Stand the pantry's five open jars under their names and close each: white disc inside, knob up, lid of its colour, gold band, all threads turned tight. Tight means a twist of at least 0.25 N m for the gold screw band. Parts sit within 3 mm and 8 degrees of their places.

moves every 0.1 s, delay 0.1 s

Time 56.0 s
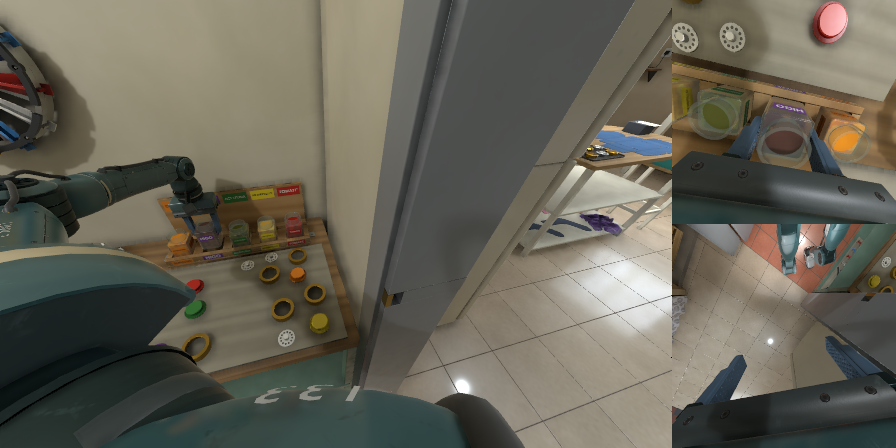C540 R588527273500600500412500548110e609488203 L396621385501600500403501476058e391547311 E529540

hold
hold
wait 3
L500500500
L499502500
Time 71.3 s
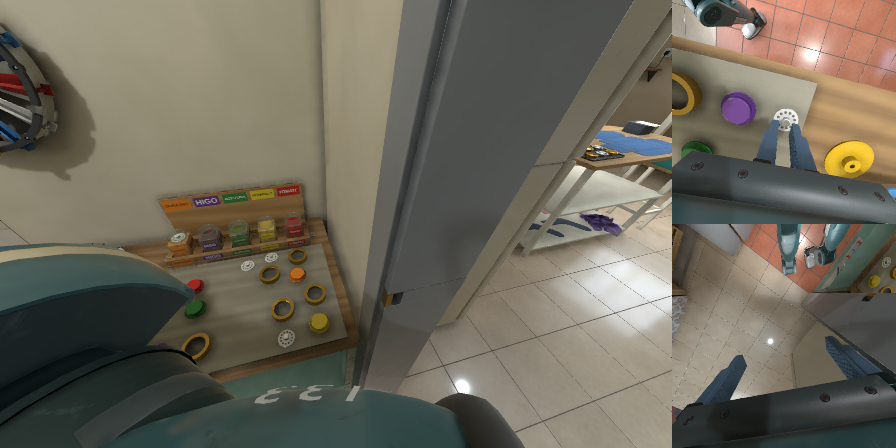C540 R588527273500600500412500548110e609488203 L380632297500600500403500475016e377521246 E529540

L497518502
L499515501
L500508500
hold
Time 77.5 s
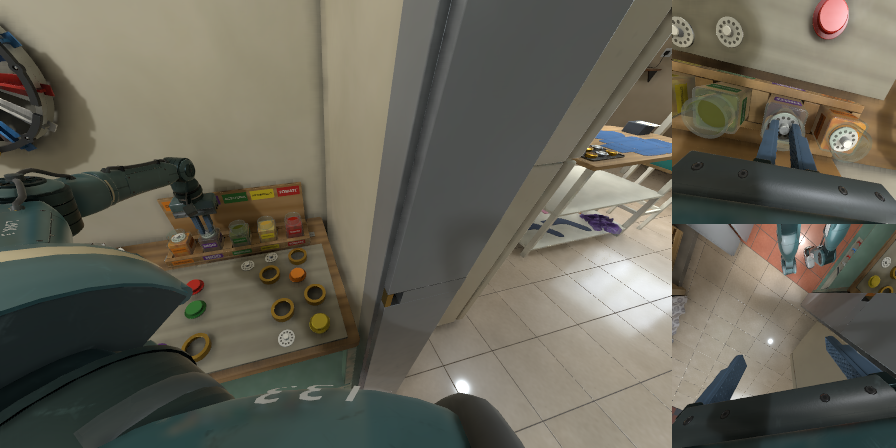C540 R588527273500600500412500548110e609488203 L395622385500600500403500475016e392546313 E529540

L500479500
L503468499
L509469495
L516480491
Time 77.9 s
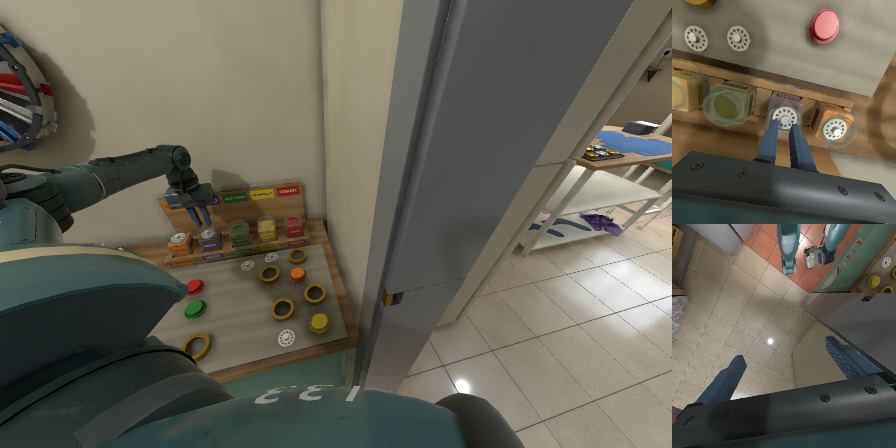C540 R588527273500600500412500548110e609488203 L396614385500600500403500476016e391544311 E529540

L525496486
L533513481
L539527477
L542534476500500500500
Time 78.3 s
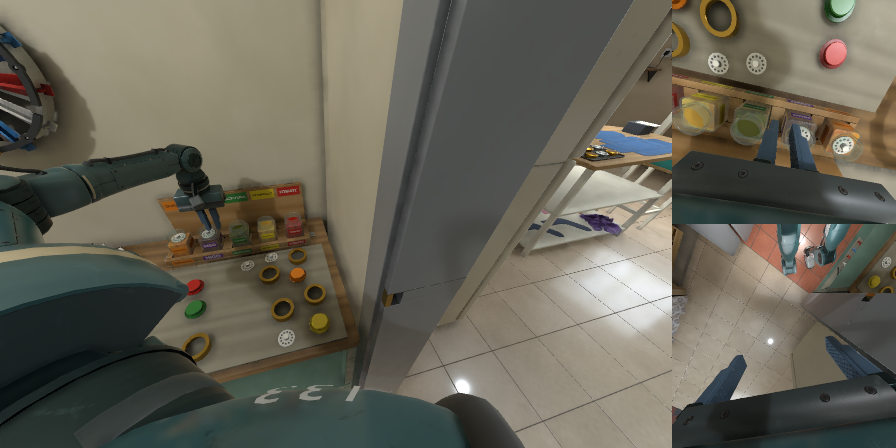C540 R588527273500600500412500548110e609488203 L409613378500600500403500476016e388543307 E529540

L542537476
L537535479
L527529485
L516521491
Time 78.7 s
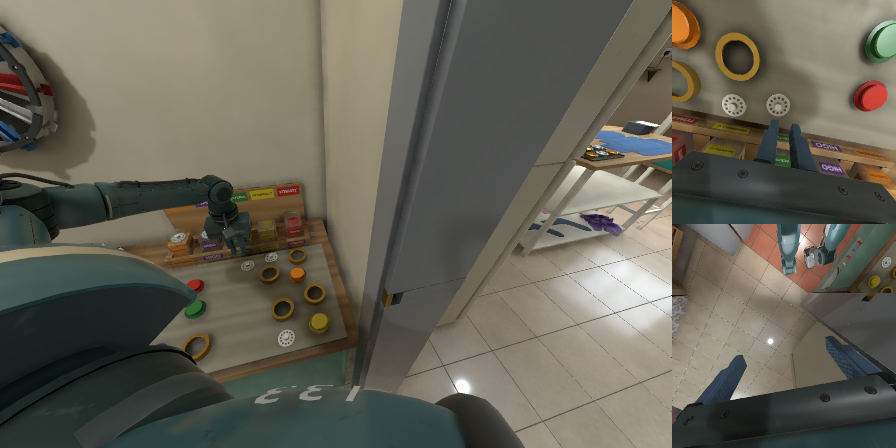C540 R588527273500600500412500548110e609488203 L426628368500600500403500476016e388545308 E529540

L507510496
hold
hold
hold
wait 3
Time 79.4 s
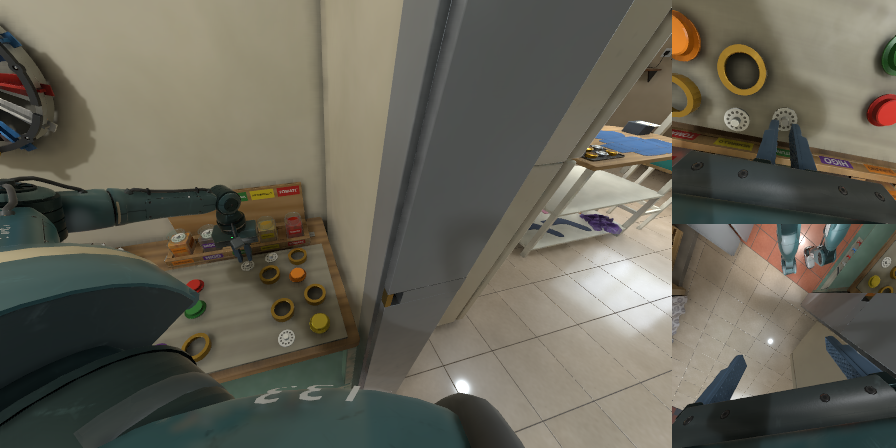C540 R588527273500600500412500548110e609488203 L429632366500600500403500475016e390547309 E529540

L499508501500500500506
L498517501
L498519501
L500514501
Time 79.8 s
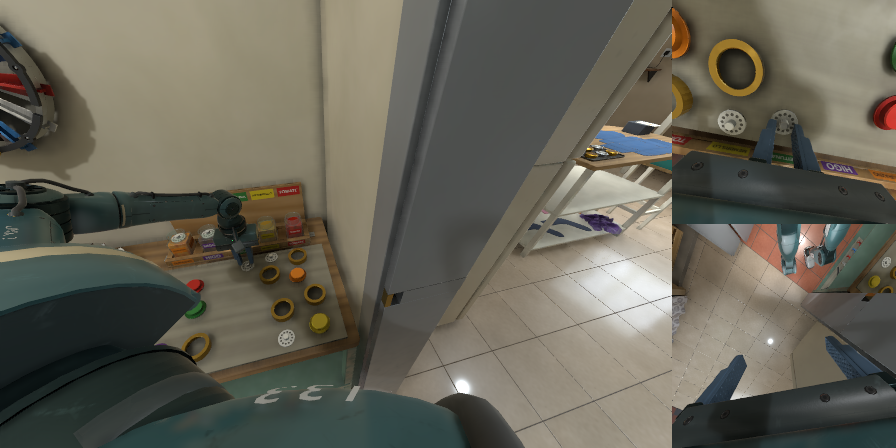C540 R588527273500600500412500548110e609488203 L428637367500600500403500475022e391548310 E529540

L500507500
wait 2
L500502499
L500502499500500500478
hold
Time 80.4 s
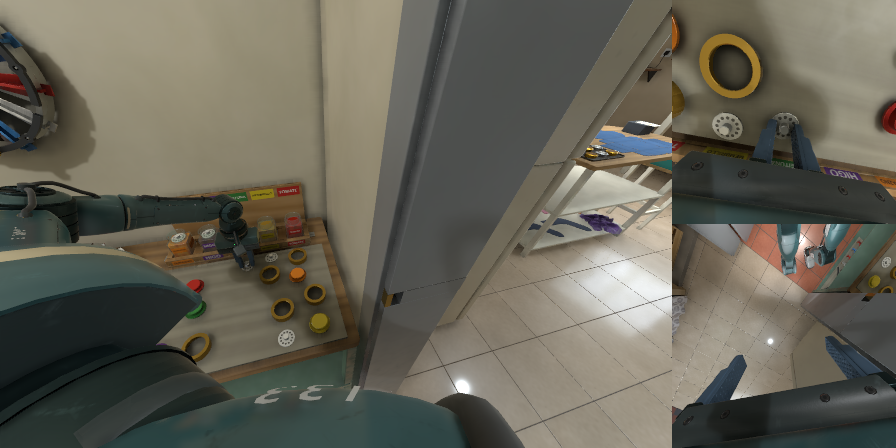C540 R588527273500600500412500548110e609488203 L428639367500600500403500475022e391549311 E529540

hold
hold
hold
hold
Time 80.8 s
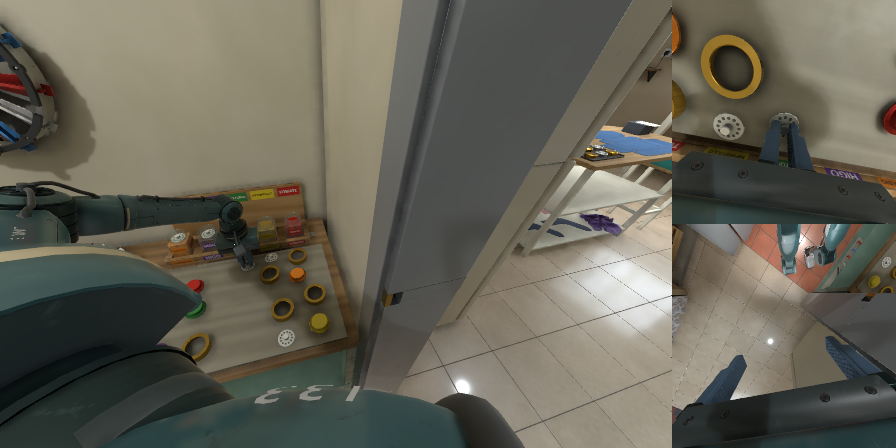C540 R588527273500600500412500548110e609488204 L429639367501600500403501475011e391549311 E529540

L499499500
L499484500
L500465501
L498456503
L497456508
